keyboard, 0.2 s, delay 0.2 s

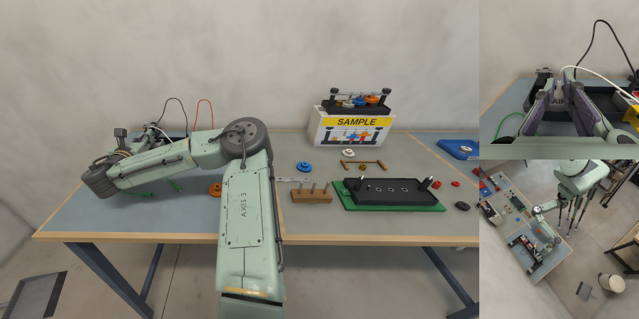R -327 357 588, 1 10 99, 100 -1 -1, 15. Base. Head 0 38. Camera 441, 0 61 79, 100 0 0

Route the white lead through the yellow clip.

> d7 r27 s18 k9 z40
